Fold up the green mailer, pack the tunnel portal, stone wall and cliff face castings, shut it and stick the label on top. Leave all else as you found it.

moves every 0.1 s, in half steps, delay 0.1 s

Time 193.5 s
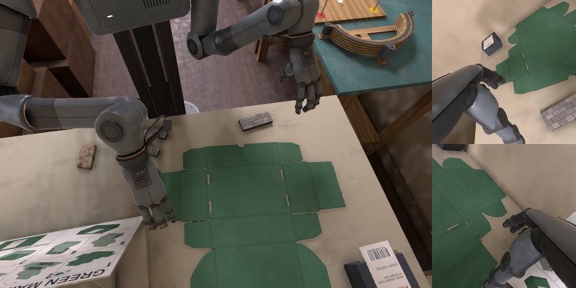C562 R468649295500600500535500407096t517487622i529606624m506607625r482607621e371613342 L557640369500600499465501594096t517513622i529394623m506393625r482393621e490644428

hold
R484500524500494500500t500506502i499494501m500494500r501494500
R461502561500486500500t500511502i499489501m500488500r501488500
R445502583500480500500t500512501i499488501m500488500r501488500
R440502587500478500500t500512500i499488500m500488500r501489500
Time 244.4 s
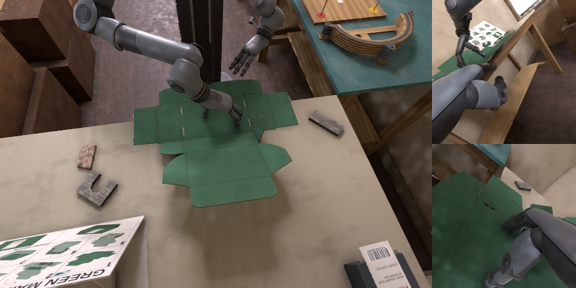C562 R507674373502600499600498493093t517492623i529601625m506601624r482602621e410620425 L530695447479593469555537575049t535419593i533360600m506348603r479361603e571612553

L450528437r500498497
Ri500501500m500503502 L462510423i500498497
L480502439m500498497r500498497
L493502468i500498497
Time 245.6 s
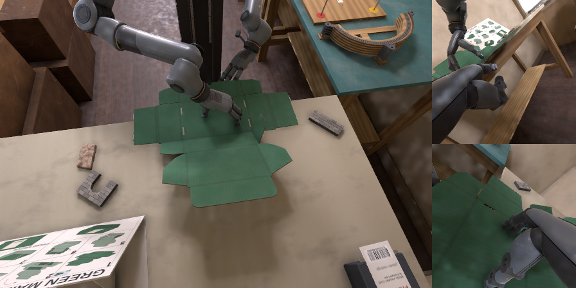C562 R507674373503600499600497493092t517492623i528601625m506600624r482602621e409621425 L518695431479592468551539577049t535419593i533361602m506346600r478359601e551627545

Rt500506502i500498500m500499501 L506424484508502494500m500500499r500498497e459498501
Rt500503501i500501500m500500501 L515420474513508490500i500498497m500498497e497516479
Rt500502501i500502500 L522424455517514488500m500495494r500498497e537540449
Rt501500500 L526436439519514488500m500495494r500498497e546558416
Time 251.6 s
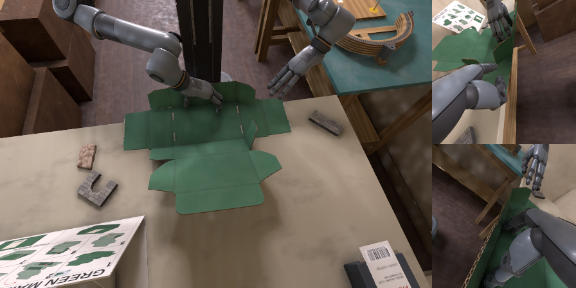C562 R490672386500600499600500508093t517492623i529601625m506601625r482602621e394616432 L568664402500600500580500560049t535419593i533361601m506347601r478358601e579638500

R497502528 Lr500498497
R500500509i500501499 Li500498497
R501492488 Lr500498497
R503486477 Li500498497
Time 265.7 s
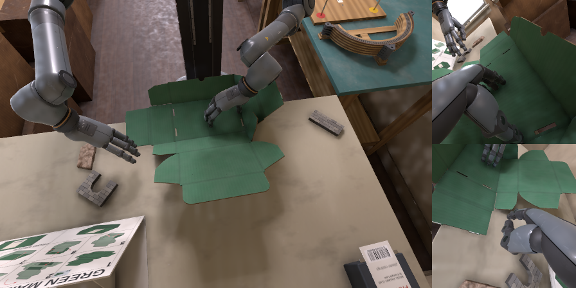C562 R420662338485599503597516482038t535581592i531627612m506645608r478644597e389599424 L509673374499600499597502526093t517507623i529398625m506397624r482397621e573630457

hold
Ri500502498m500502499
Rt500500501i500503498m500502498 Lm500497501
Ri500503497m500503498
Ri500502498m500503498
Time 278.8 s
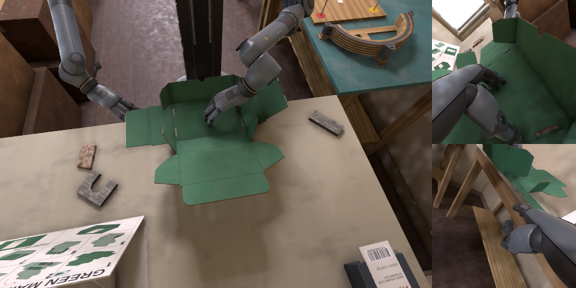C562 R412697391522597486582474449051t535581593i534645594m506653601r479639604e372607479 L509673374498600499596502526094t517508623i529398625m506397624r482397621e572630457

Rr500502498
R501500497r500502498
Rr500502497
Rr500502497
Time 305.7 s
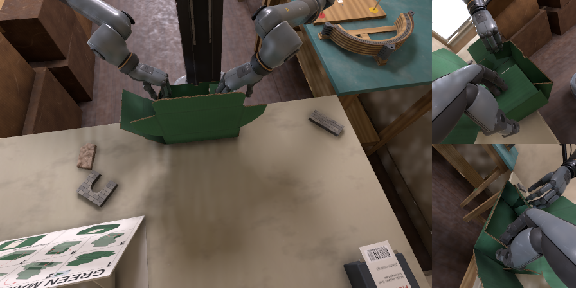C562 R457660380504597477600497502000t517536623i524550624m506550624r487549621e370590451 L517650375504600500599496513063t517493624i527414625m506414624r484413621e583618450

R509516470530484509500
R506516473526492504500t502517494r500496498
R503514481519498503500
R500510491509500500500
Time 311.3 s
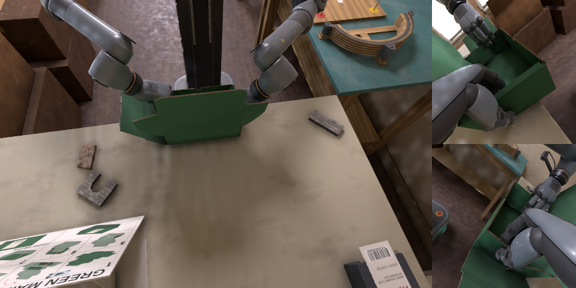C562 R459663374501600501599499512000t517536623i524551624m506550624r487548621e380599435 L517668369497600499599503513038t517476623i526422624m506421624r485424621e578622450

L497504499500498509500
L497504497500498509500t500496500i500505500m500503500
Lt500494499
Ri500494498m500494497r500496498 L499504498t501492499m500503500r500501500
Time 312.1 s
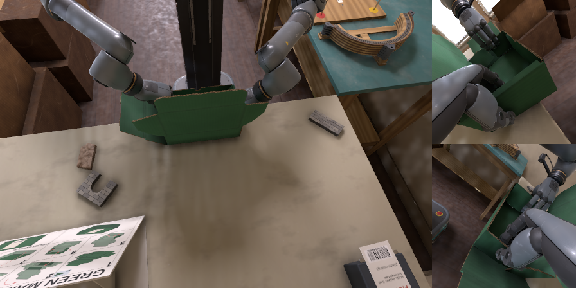C562 R459663374500600500599500512000t517536623i524551624m506550624r487548621e380599435 L517668369492600498599509514034t517475623i526425624m506424624r485425621e578623452

L504508500t501489498i499508499m500504499r500502500
L504508500501500497500t501489497i499509499m500505499
L504508500500500496500t502488497i499509499m500505499r500502500
Lt502488497i499510498m500506499r500502500
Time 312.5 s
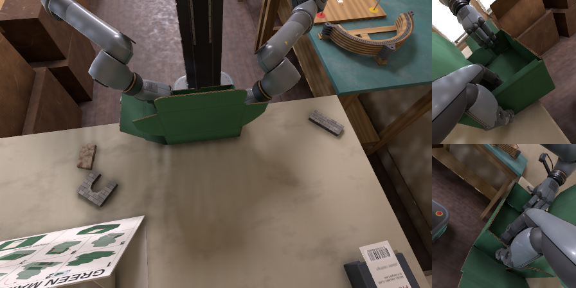C562 R459663374500600500599499512000t517536623i524551624m506550624r487548621e380599435 L517669369494600499599506514030t517472622i526426624m506425624r485426621e578623451

hold
Lt502486497i499511498m500506499r500503500
hold
Lt502484496i499512498m500507499r500503499
Lt502483495i499513498r500504499
Lt503481494i499514497m500508498
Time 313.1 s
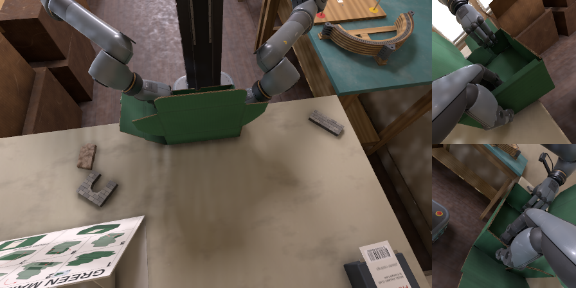C562 R459663374501600500599499512000t517536623i524551624m506550624r487548621e380599435 L517669369495600499599505513028t517471622i526427624m506426624r485427621e578623451

hold
Lt503479494i499515497m500508498
L502504499500500504500t503479493
L502504499500500509500t503478492i499516496m500509497
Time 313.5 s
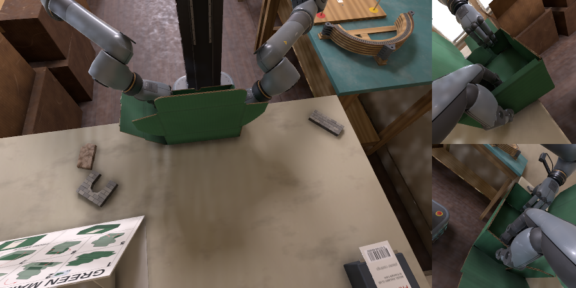C562 R459663374501600500599499512000t517536623i524551624m506550624r487548621e380599435 L517669369495600499599505513027t517471622i526427624m506427625r485428621e578623451

L502502499500500509500t503477492r500504499
L499502498500500509500t504476492i499517496
L497500499498500510500
L497500499498498510500t504475491i499518495m500510497
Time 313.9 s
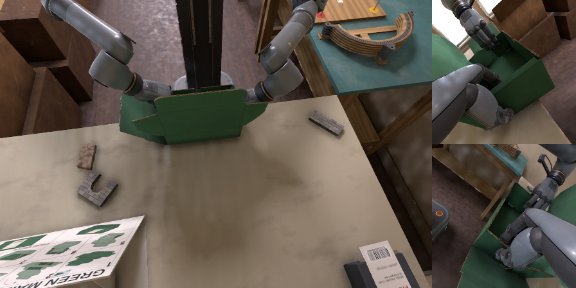C562 R459663374500600501599500512000t517536623i524551624m506550624r487548621e380599435 L518669369488599498598512513026t517470622i526428625m506427624r485428621e579624453

L497500499500500509500t504474490i499518495
L497500497501500506500t504473489r500504499
Lt504472489i499519495
L497500499
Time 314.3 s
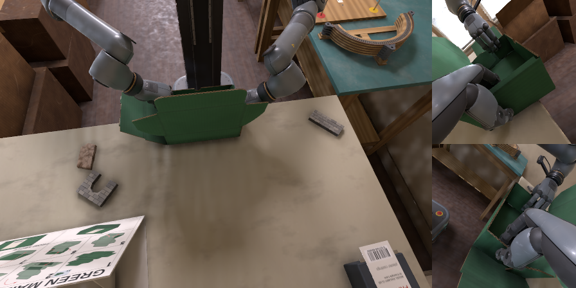C562 R459663374500600501599500512000t517536623i524551624m506550624r487548621e380599435 L518669369484599498598516513025t517470622i526428625m506428624r485429620e579624453

L498502501500500500500
L500502500501500497500t505472489i499519494m500510497r500505499
L500504500501500497500
L503504501499500498500
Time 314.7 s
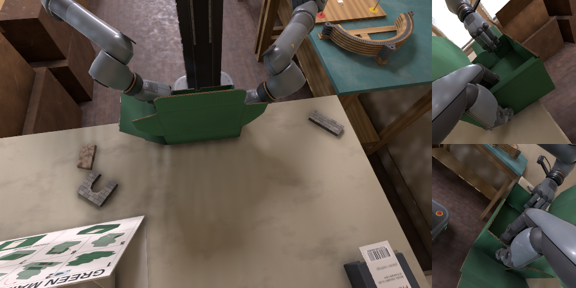C562 R459663374500600501599500512000t517536623i524551624m506550624r487548621e380599435 L518669369485599498598515513024t517469622i526429625m506428624r485429620e579624453

hold
hold
hold
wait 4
L496502500501500497500t502486496i499510498m500505499r500502500
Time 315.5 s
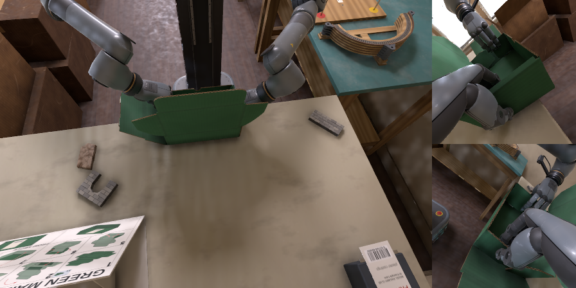C562 R459663374500600501599499512000t517536623i524551624m506550624r487548621e380599435 L518669369486599498598514513024t517469622i526429625m506428624r485429620e579624453

L493500499502500495500t500501500i500501500m500501500r500501500
L488500499502500495500i500499500m500499500r500499500
L487502499501500493500t500500499i500498500m500498500r500498500
L488504499500500491500t500499499i500498500m500497500r500497500
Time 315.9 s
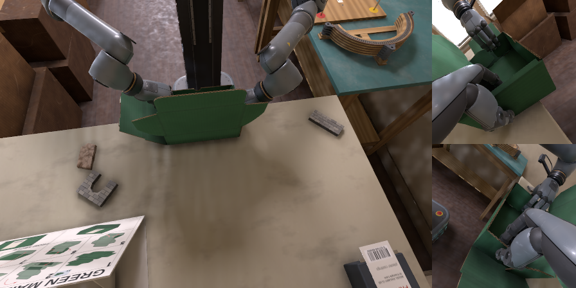C562 R459663374500600500599500512000t517536623i524551624m506550624r487548621e380599435 L517669369490600499599510513030t517474623i526428625m506427624r485429621e578623452

L490506498500500491500t500499500i500497500m500497500r500497500
L491510500502500490500t501499500i500496500m500496500r500497500
L493514499502500490500i500496500r500499500
Rt501516494m500493496 L493516499500500491500t501496499
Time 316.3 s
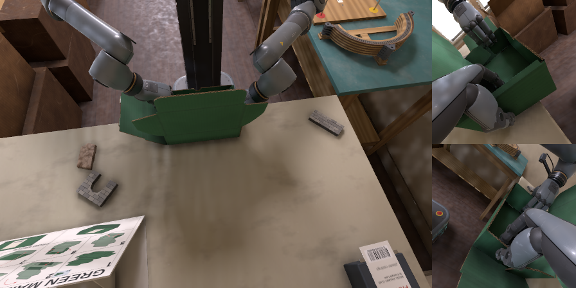C562 R459663374500600500599500512000t517536623i524551624m506550624r487548621e380599435 L516670369498600500599502513039t516478623i526423625m506423625r485425621e577623450

L496514500501500493500
L496510500t501494499i500501500r500501500
Lt501493499i500503500m500501500
Lt500501501i500501500r500500501
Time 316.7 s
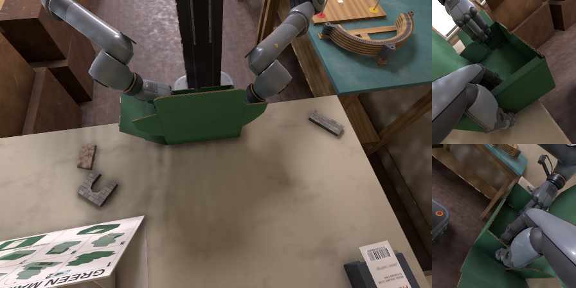C562 R459663374500600500599500512000t517536623i524551624m506550624r487548621e380599435 L515672368502600500599498513040t517478623i526422625m506422625r485425621e576622449

Lt500498501i500502500
Lt501491499i500505499m500503499r500501500
L500500500t502479495i499511498m500506499r500504499
L502500499499500503500t503467489i499516496m500509498r500506499
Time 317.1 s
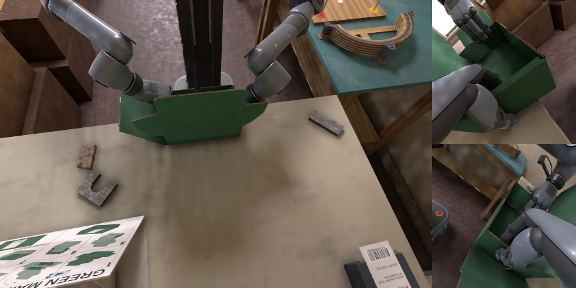C562 R459663374500600501599500512000t517536623i524551624m506550624r487548621e380599435 L515672369502600500599498513037t517479623i526426624m506424624r485425621e576622449

L500498500500500504500t504468489i499516496m500508498r500506499
L501498502500500504500t504470489i498519495m500510498r500506499
L501498502i498519495m500510498r500506499
L501496502499500503500t505473490i498519495m500510498
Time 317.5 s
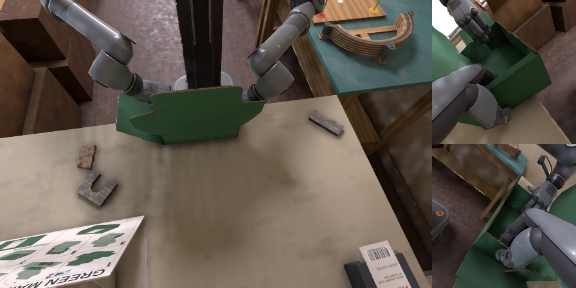C562 R459664374500600501599500512000t516535623i524550624m506550624r487549621e380599435 L516673369500600500599500514021t516468622i526431624m506430623r485430620e576623450

L503496501500500504500t505472489i498519494m500510497r500505499
R500502500 L504498500500500504500m500510497
L504498500500500504500
L504498500498500505500
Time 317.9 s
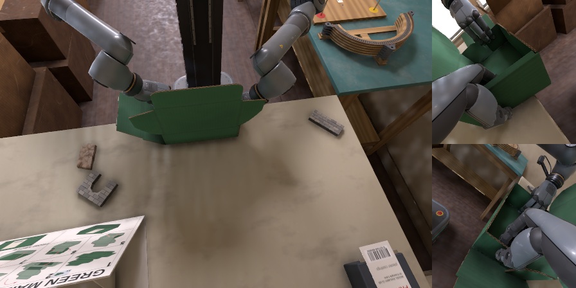C562 R459664374500600501599500512000t516536623i524550624m506550624r487548621e380599435 L517672369497600500599503513019t516467622i525432624m506431624r485432620e577623451

L504498500498500505500
L504498500500500504500
hold
L503500501501500502500
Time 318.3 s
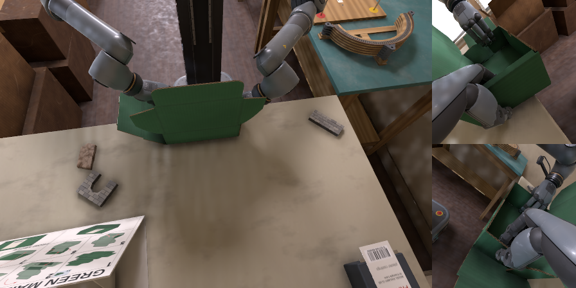C562 R459664374500600500599500512000t516536623i524550624m506550624r487548621e380599436 L518672369494600499599506513018t516466622i525432624m506431624r485432620e578623452

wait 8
Lt505475490i499519494m500511496r500505499
hold
hold
hold
hold
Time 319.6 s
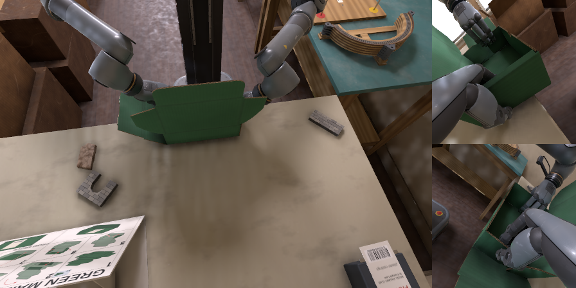C562 R459664374500600500599500512000t516536623i524551624m506550624r487548620e380599436 L518672369494600499599506513018t517466622i525432624m506432624r486432620e578624452

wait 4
Lt502489500i499507500m500509499r501509499
Lt502489501i499509499m500510498r501511498
Lr501510498
Lt502486498i499508499m500508498r501508498
Li499506499r501506498
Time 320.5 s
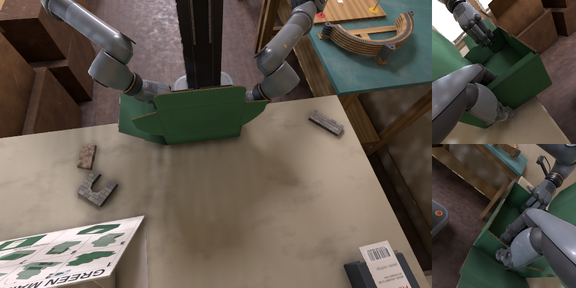C562 R459663374500600500599499512000t516536623i524551624m506550624r487547620e380599435 L517672369494600499599506513019t517469626i525434625m506434625r486435621e578623452

Lt502485498m500507499
Li499506499m500508499
hold
hold
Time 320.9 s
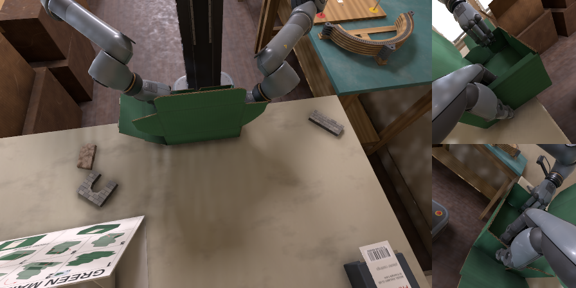C562 R459663374500600500599499512000t516536623i524551624m506550624r487547620e380599435 L518671369494600499599506513019t517469627i525434626m506434627r486435621e578623452

hold
R512502501 L512502503
R525498502500498500500 L527498506501496502500
R543498503500496500500 L548498510499494503500
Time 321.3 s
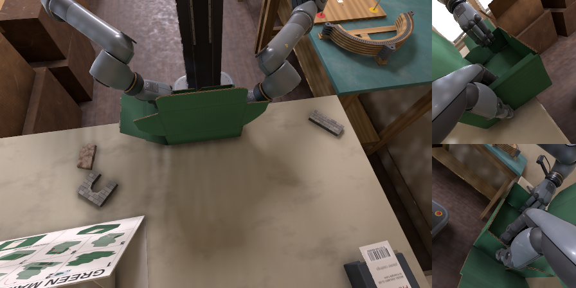C562 R460663374500600500599499512000t516536623i524551624m506550624r487547620e380599435 L519671369494600499599506513019t517469627i525434626m506434627r486435621e578623452

R558500503498496501500 L565500513498494501500
R561502504498496501500 L565502513500494500500
R554504503500496500500 L553504512
R536506502 L534504507500496500500
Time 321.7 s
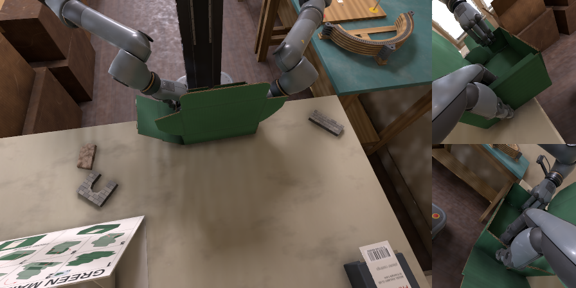C562 R472663375500600500599500516000t516536623i524551624m506549624r487547620e386602431 L532671372494600499598507517019t517469627i525434626m506434627r486436621e585623458

R518508501 L517504504
R507508501500500500500
hold
hold
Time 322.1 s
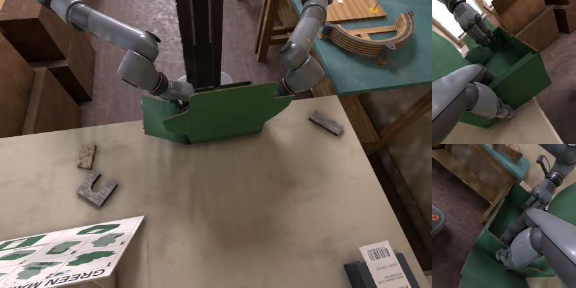C562 R476663375500600500599500517000t516536623i524551624m506549624r487547620e389604428 L535671373494600498598506518018t517468627i525434626m506434627r486436621e587623460

B504500500
B515500500
L500506496 B529500501
B542500501
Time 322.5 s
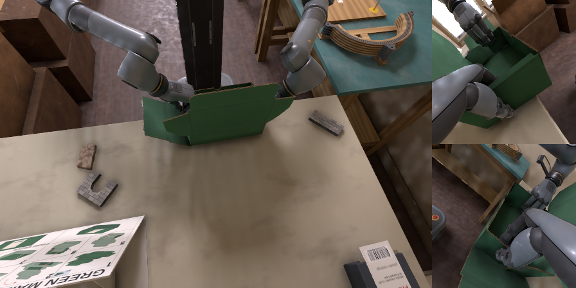C562 R477663372500600500599500517000t516536623i524551624m506549624r487547620e389604426 L536671370494600498598506518018t517469627i525434626m506434627r486436621e587623457

B552500501
B556500501
B553500502
B546500501
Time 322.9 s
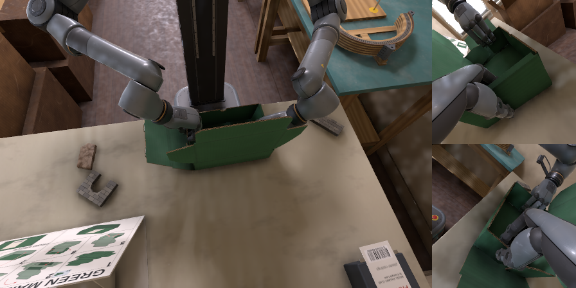C562 R481663349500600500599500517000t516536623i524551624m506549624r487547620e393604405 L540671346494600498598506518018t517469627i525435626m506435627r486436621e591623437

B535500501
B521500501
L499504503
hold
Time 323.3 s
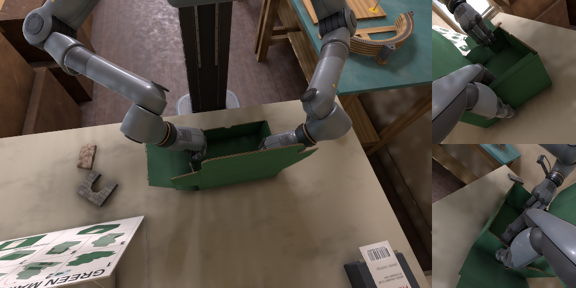C562 R485663335500600501599500517000t516536623i524551624m506549624r487547620e397604389 L543671333494600499598506518017t517469627i525435626m506435627r486436621e595623421

hold
hold
hold
R499502498500500500500t501510497i500496498m500496498r500498499 L501502497500500500500
